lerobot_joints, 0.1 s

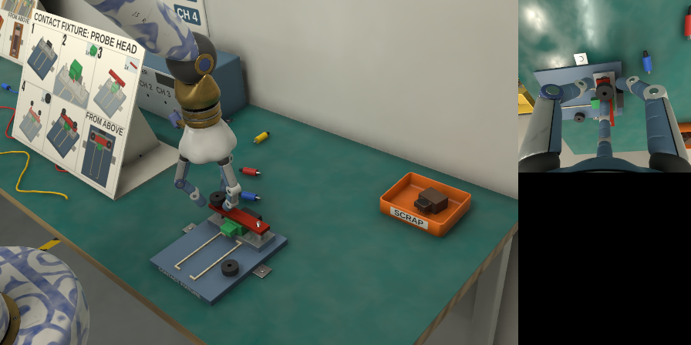R joints -13 36 -14 109 14 36 28, 501 15 68, 0 0 -100, 79 -62 0, 39, tips 0 -27 147, 24 14 147, -23 14 147. Torso joints 527. Base. Camera 8 -615 651, 57 60 -57, 67 -73 -11
{"j1.pos": -13.3, "j2.pos": 35.9, "j3.pos": -14.3, "j4.pos": 109.5, "j5.pos": 14.2, "j6.pos": 36.2, "j7.pos": 28.3, "grip.pos": 27, "thumb_x.pos": 0.0, "thumb_y.pos": -27.2, "thumb_z.pos": 146.7, "index_x.pos": 23.8, "index_y.pos": 14.0, "index_z.pos": 147.1, "middle_x.pos": -23.5, "middle_y.pos": 13.7, "middle_z.pos": 146.6, "t1.pos": 526.6, "forward.pos": 0.0, "left.pos": 0.0, "turn_left.pos": 0.0}

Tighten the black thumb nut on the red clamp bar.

{"j1.pos": -7.3, "j2.pos": 35.5, "j3.pos": -6.9, "j4.pos": 109.0, "j5.pos": 7.2, "j6.pos": 36.2, "j7.pos": 5.5, "grip.pos": 27, "thumb_x.pos": 0.0, "thumb_y.pos": -27.3, "thumb_z.pos": 146.7, "index_x.pos": 23.6, "index_y.pos": 14.0, "index_z.pos": 147.1, "middle_x.pos": -23.5, "middle_y.pos": 13.8, "middle_z.pos": 146.5, "t1.pos": 526.7, "forward.pos": 0.0, "left.pos": 0.1, "turn_left.pos": 0.0}
